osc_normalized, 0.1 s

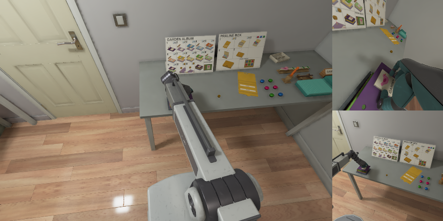R 680 -42 72, 4 -1 -100, 1 -100 1, 20, tips 17 20 106, 17 78 105, 7 33 70, -8 29 64, -17 31 57. Base. Camera 26 162 864, 57 -7 -82, -12 -99 0

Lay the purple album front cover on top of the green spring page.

[-0.001, 0.030, -0.007, 0.000, 0.000, 0.000, 0.89, 0.000, 0.000, 0.000, 0.000, 0.000, 0.000, 0.000, 0.000, 0.000, 0.000, 0.000, 0.000, 0.000, 0.000, 0.000, 0.000, 0.000, 0.000]
